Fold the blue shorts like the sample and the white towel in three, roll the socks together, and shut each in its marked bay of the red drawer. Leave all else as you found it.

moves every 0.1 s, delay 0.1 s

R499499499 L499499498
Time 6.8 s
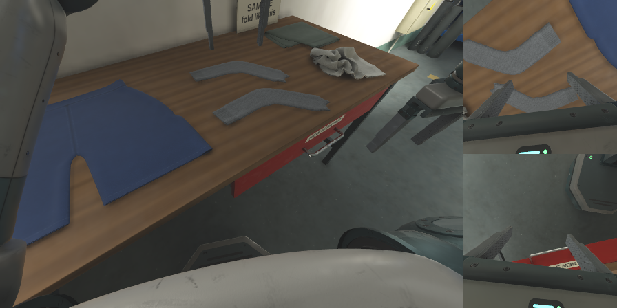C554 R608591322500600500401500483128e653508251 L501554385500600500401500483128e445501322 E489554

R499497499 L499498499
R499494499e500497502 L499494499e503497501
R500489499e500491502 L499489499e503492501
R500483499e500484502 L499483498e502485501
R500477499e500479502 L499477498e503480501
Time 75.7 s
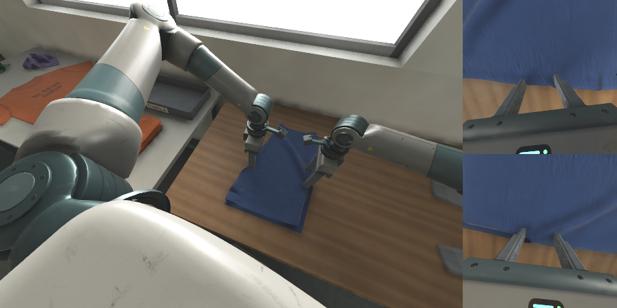C554 R572652329494600501539501592066e632570266 L522652350505600497462500408067e449543374 E532554

hold
R499500499
hold
hold
hold
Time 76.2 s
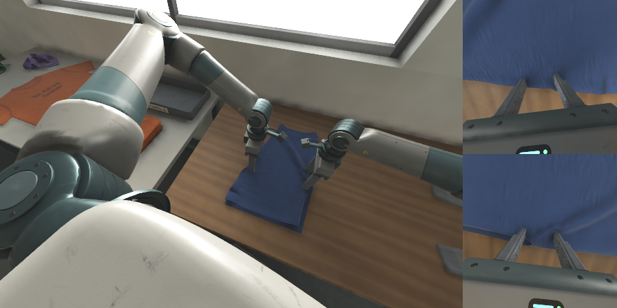C554 R572654329495600502539500592066e632571266 L522654350506600498462500407067e449543375 E532554

hold
R500500499 L500500499
R500502499 L500502499
R500503499 L500503499
R499504499 L500503499
R499504499 L500503499
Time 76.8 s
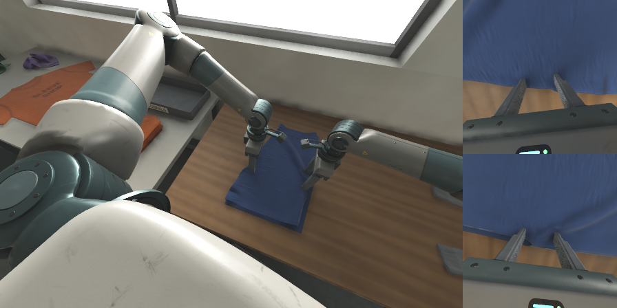C554 R572655329495600502539501592066e632572266 L523655350506600498462500407067e450544375 E532554

R499504499 L500503498
R500503499 L500503498
R500503499 L500502499
R500502499 L500502499
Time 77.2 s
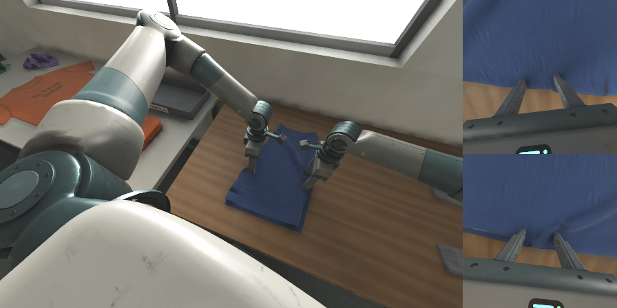C554 R572656330495600502539500592066e631572267 L523656350506600498462500407066e450545375 E532554

hold
hold
R500502499
L500502499
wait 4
R500502499500500500490 L500501499500500500490
R500502499500500500490 L500501499500500500490
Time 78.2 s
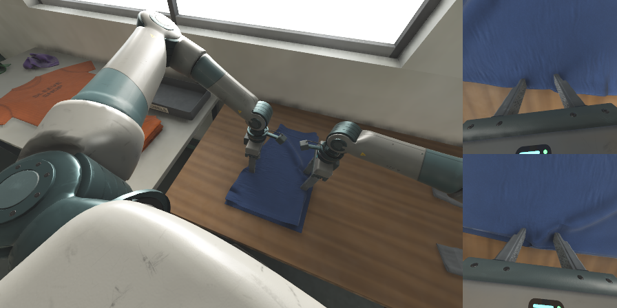C554 R572656330495600502539500592066e631572267 L523656350505600498462500407062e450545375 E532554

R500502499500500500490 L500502500500500500490
R500502498500500500490 L500502500500500500490
R500502498499500500490 L500502500501500500490
R500502498499500500490 L500502500501500500490
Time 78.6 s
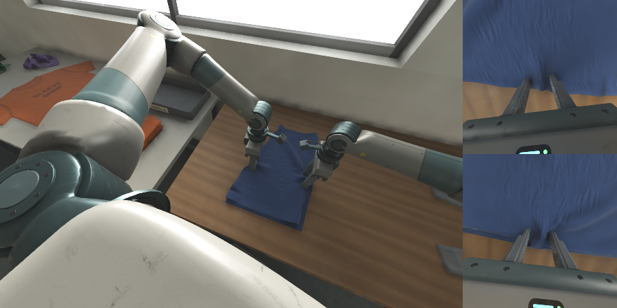C554 R572656330495600502538500592041e631572267 L523656350505600498462500408038e450545375 E532554

R500502498499500500490 L500502499501500500490
R500503498500500500490 L500502500500500500490
R500503498500500500490 L500502500500500500490
R500503498500500500490 L500502500500500500490
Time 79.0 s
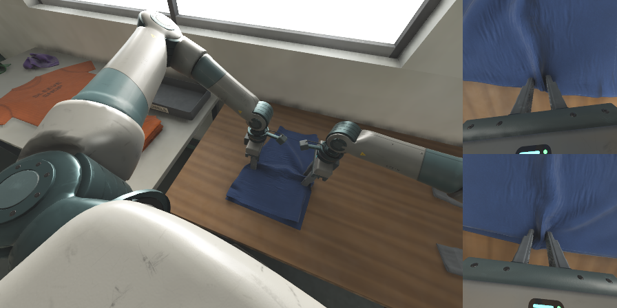C554 R572656330495600502538500592023e631572267 L523656350505600498462500408020e451545375 E532554

R500503498499500501490 L499502500500500500490
R500502498499500501490 L499502500500500500490
R500503498499500500492 L499502500500500500494
R500503498499500500493 L500502500501500500494
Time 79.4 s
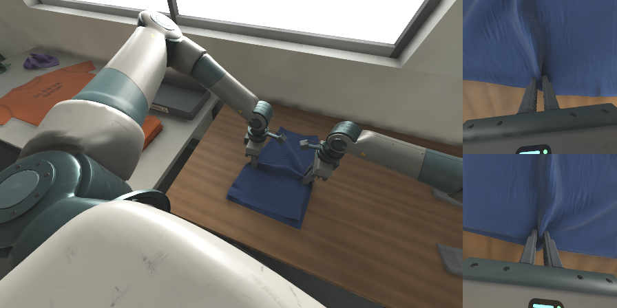C554 R572656330495600502539500592010e632572267 L523656350505600497462500408011e450545375 E532554

R500502498499500500495 L500502500501500500495
R500502498499500500495 L499502500501500500495
L499502500500500500495
hold
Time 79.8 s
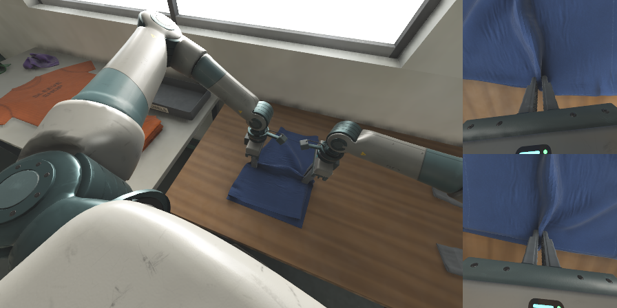C554 R572655330495600502539500592008e631572267 L523656350505600498462500408011e451545375 E532554

R501503498
hold
hold
hold
R501502498
hold
hold
R500503498
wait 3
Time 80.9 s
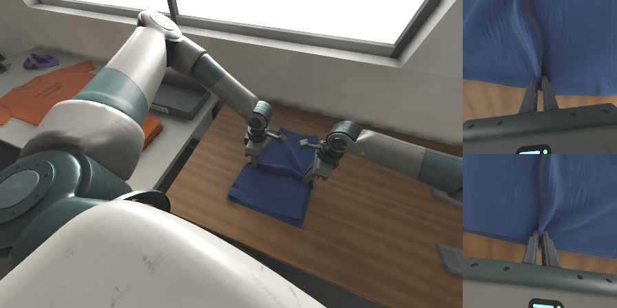C554 R572655330495600502539500592008e631572267 L523656350505600498462500408011e450545375 E532554

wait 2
R501495498 L499496500
R501487498 L499487500
R502475498 L499475501
R502465498 L500464500
R502458499 L500457500
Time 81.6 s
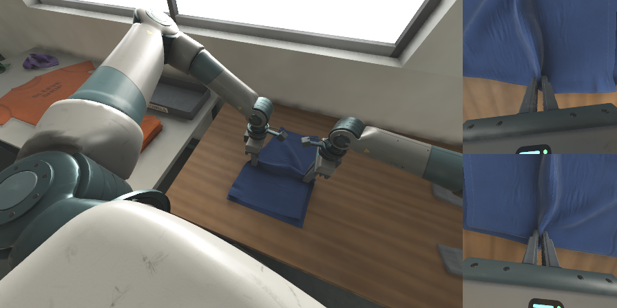C554 R572648329495600502539500592008e632569266 L523648350506600498462500408010e448541374 E532554

R502456500 L500455501e493471497
R501456500 L500455502
R501456501500499499500 L500456503
R502456502 L501456503501500501500
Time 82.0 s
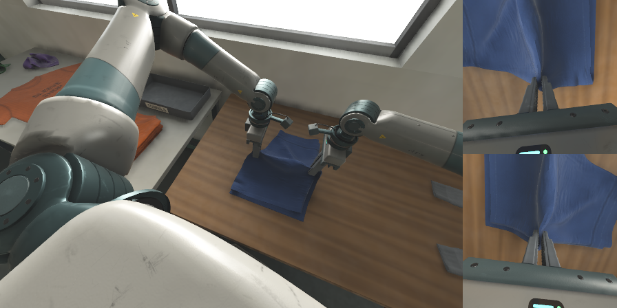C554 R572635330495600502538500592008e633560267 L523635351506600498462500408010e445532373 E532554

R502455503501500499500 L501456504
R503456506502500499500 L503456507502500500500e497474494
R504457509 L505457510502500499500
R506458513502500499500 L506458514502500499500
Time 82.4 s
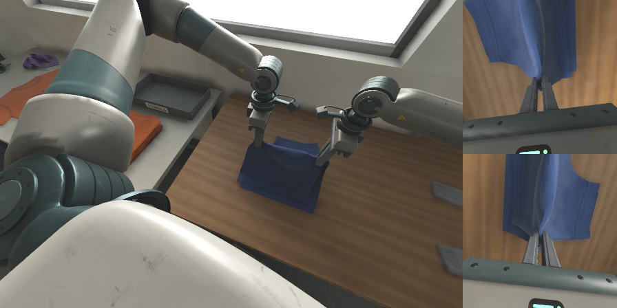C554 R573621332496600503538498592008e634552267 L524621353505600500462502408010e443523371 E532554

R507459516502500499500 L507459516502499499500
R508460520502500499500 L507461519502500499500
R508462521502500499500 L508462521503500499500
R509463523503500499500 L509464523
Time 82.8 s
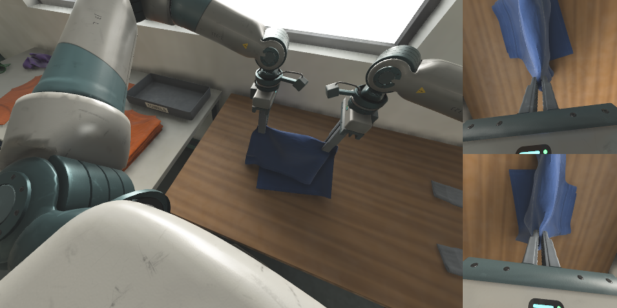C554 R576608338497600505538496592008e632544269 L526608359507600502462504408010e440517370 E532554

R510465525503500499500 L510465525503500499500e505485495
R511467527504500499500e491480508 L512468526503500499500
R512469529504500499500 L513469529504500499500
R513471531504500498500 L513472531504500499500
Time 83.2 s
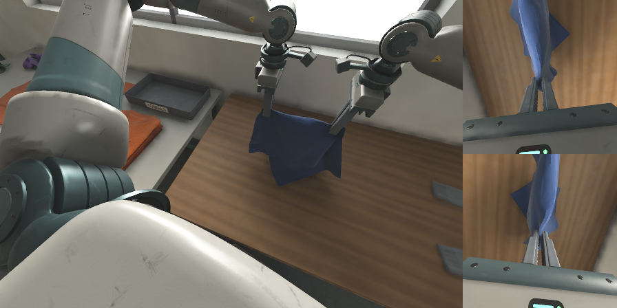C554 R580597347498600508538493592008e629538272 L530597368508600505462507408010e441512368 E532554

R514474533504500498500 L513474533504500499500
R514477535504500498500 L514477535504500499500
R515479536504500498500 L514479536504499498500
R515481537504500498500 L515481537504499498500
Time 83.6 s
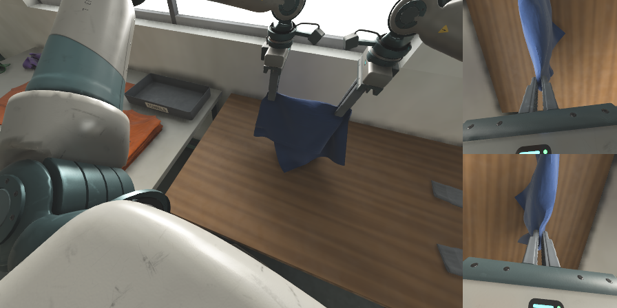C554 R584589359500599512538489592008e625533276 L535589380509599508462511408010e444510368 E532554

R516482537504500498500 L515482537504500498500e517498500
R516484538504500498500 L516484537504500499500
R516486537504500499500 L515486537504500499500
R513489532504500499500 L514490532
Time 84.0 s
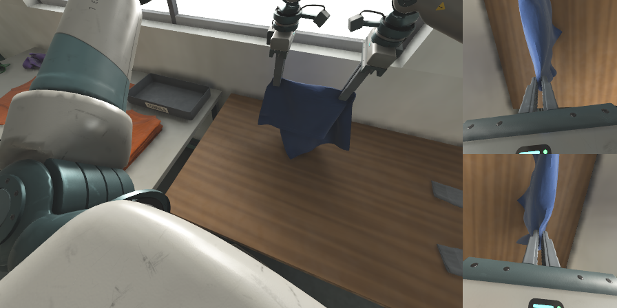C554 R590584372501599515538486592008e618531282 L540584393511599512462515409010e450510367 E532554

R511492525 L511493525503500499500
R507495514 L506495515
hold
R501497500
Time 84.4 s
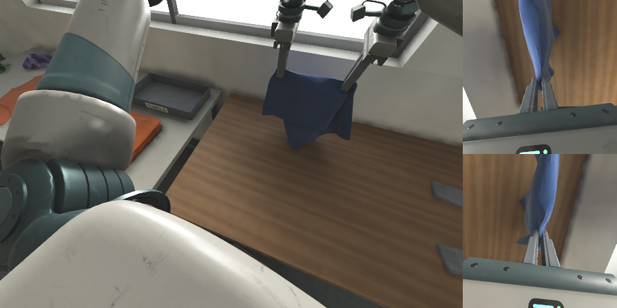C554 R593582379502598517537483591008e614530285 L543582400511598514462518409010e453511367 E532554

hold
L500499498
hold
hold
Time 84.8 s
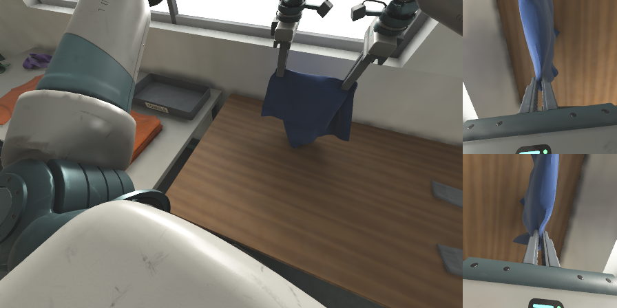C554 R593582379502598517537483591008e614530285 L543582400512598514463518409010e453511367 E532554

R500499498
hold
L501499497
hold
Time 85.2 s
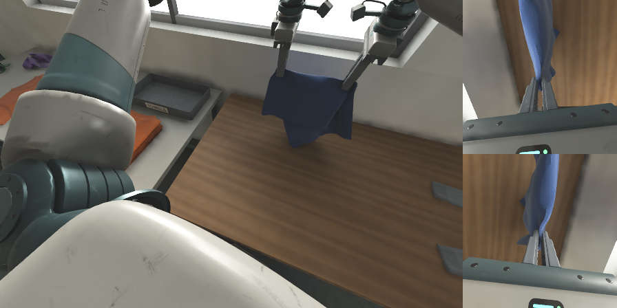C554 R593582379502598517537483591008e614530285 L543582400511598514463518409010e453511367 E532554

hold
hold
hold
hold
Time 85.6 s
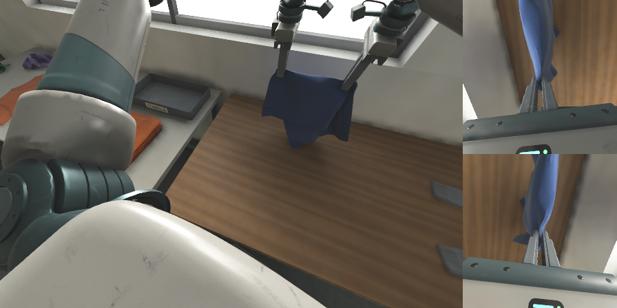C554 R593582379502598517537483591008e614530285 L543582399511598514463518409010e453511367 E532554

hold
hold
hold
hold
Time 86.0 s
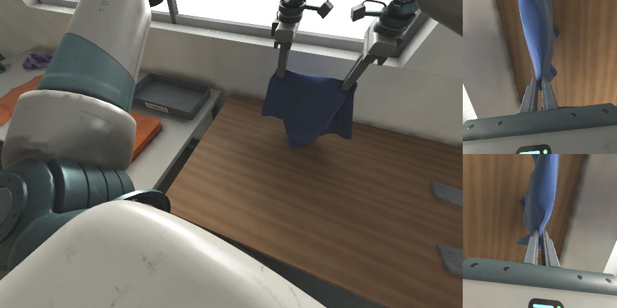C554 R593582379502598517537483591008e614530285 L543582399511598514463518409010e453511367 E532554

hold
hold
hold
hold
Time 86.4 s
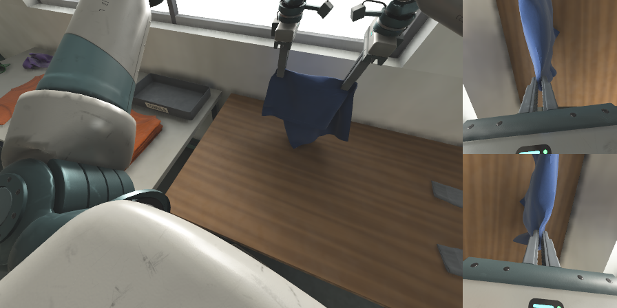C554 R593582379502598517537483591008e614530285 L543582399511598514463518409010e453511367 E532554

hold
hold
hold
hold
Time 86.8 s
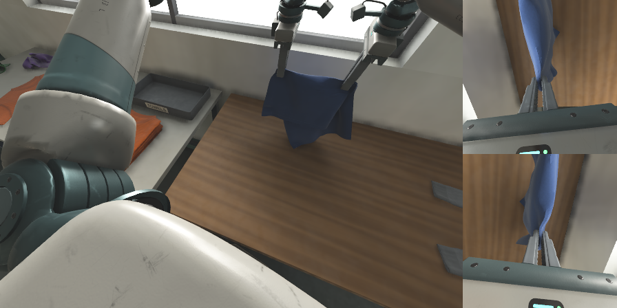C554 R593582379502598517537483591008e614530285 L543582399511598514463518409010e453511367 E532554

hold
hold
hold
hold
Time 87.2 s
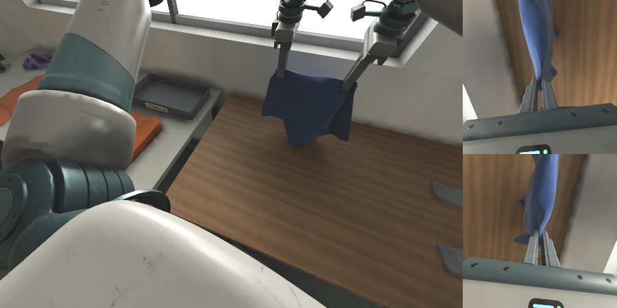C554 R593582379502598517537483591008e614530285 L543582399511598514463518409010e453511367 E532554

hold
hold
hold
hold
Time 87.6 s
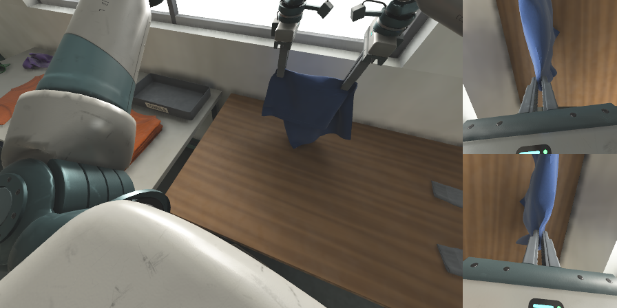C554 R593582379502598517537483591008e614530285 L543582399511598514463518409010e453511367 E532554

hold
hold
hold
hold
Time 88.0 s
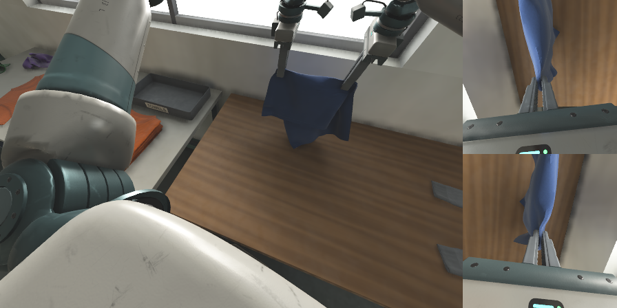C554 R593582379502598517537483591008e614530285 L543582399511598514463518409010e453511367 E532554

hold
hold
hold
hold
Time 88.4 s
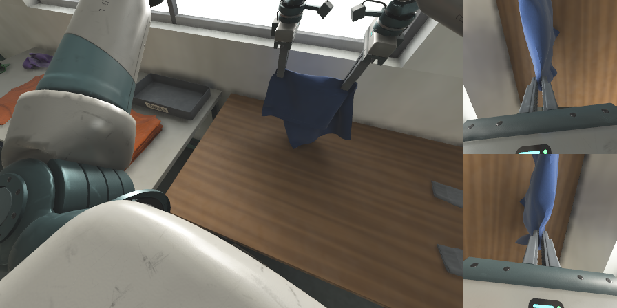C554 R593582379502598517537483591008e614530285 L543582399511598514463518409010e453511367 E532554

hold
hold
hold
hold
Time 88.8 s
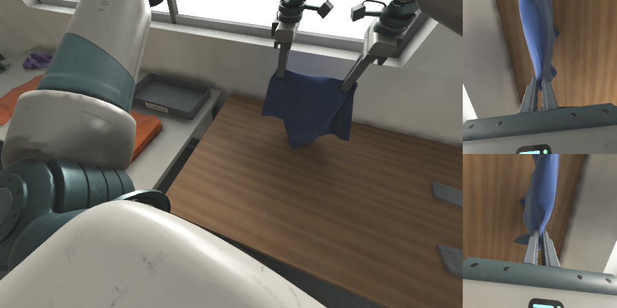C554 R593582379502598517537483591008e614530285 L543582399511598514463518409010e453511367 E532554

hold
hold
hold
hold
R498494494 L499498495499500498500
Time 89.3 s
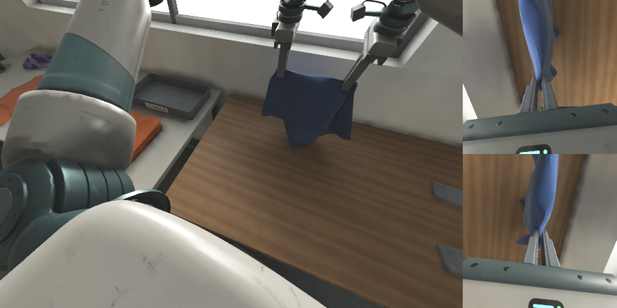C554 R593582379502598517537483591008e614530285 L543582399511598514463518409010e453511367 E532554

R497489490 L498498490498500495500
R494481484 L497499483497500491500
R493475480 L498500478495500487500
R491472478 L499502475494500484500
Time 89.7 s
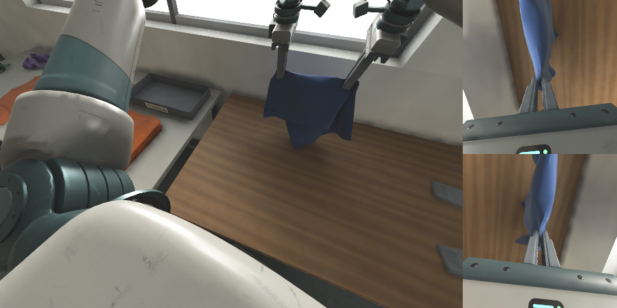C554 R591578375502598518537483591008e616528283 L543583395519597512464518408010e446512368 E532554

R491473478 L501504475492500482500
R492476480 L505507476492500481500
R494479483 L508511478491500480500e468528504
R496483486 L512515479492500480500
